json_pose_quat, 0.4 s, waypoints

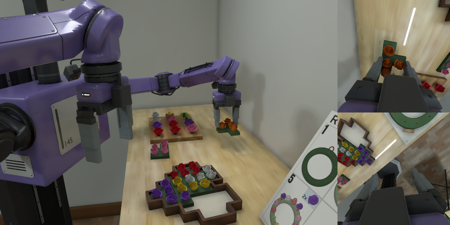R 368 -216 1009, 0 0 -100, -10 -99 0, 94. L 537 329 863, 1 1 -100, -91 -41 -1, 60. Base. Camera 617 -607 1208, -30 90 -30, 95 30 -5
{"right": {"position": [0.368, -0.216, 1.009], "rotation": [0.000, -0.999, 0.052, 0.002], "gripper": 0.094}, "left": {"position": [0.537, 0.329, 0.863], "rotation": [0.005, -0.839, 0.545, -0.001], "gripper": 0.060}, "base": [0.000, 0.000, 0.000]}

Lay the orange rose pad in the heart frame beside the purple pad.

{"left": {"position": [0.523, 0.173, 0.863], "rotation": [0.002, -0.854, 0.521, -0.001], "gripper": 0.055}}
